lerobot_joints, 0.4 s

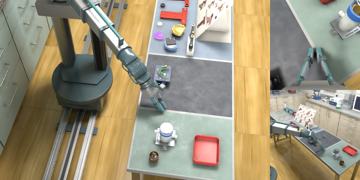R joints -44 82 120 118 16 -46 154, 617 605 880, 29 55 -78, 88 -47 0, 10. Torso joints 661. Base. Camera 1635 642 2367, -59 -10 -80, -15 99 -1
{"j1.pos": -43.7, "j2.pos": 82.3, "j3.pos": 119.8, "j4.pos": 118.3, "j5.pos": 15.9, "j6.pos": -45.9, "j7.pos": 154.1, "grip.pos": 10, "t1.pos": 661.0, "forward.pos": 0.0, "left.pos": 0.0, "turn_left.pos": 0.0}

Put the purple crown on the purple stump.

{"j1.pos": -44.2, "j2.pos": 84.5, "j3.pos": 114.7, "j4.pos": 113.3, "j5.pos": 16.5, "j6.pos": -49.0, "j7.pos": 152.7, "grip.pos": 8, "t1.pos": 661.1, "forward.pos": 0.0, "left.pos": 0.0, "turn_left.pos": 0.0}
